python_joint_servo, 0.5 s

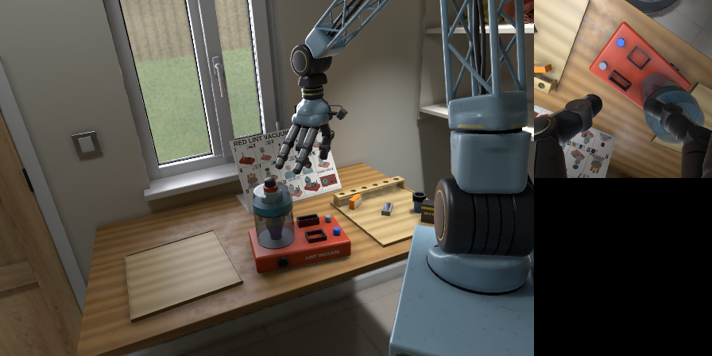R joints 77 12 45 119 -10 53 -99, 471 -305 312, 1 0 -100, 30 95 0, 51, tips 0 -38 176, 30 122 159, 0 36 178, -30 125 157. Torso joints 507. Base. Camera 119 649 699, 44 -80 -40, -89 -44 -10
arm.servo_j([1.346, 0.201, 0.783, 2.073, -0.171, 0.924, -1.734])
arm.gripper.move(0.051)
arm.move_thumb(0.000, -0.038, 0.176)
arm.move_index(0.030, 0.122, 0.159)
arm.move_middle(0.000, 0.036, 0.178)
arm.move_ring(-0.030, 0.125, 0.157)
torso.move(0.507)
base.move(0.000, 0.000, 0.000)

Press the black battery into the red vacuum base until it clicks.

arm.servo_j([1.561, 0.183, 0.748, 2.136, -0.165, 0.871, -2.041])
arm.move_index(0.030, 0.125, 0.156)
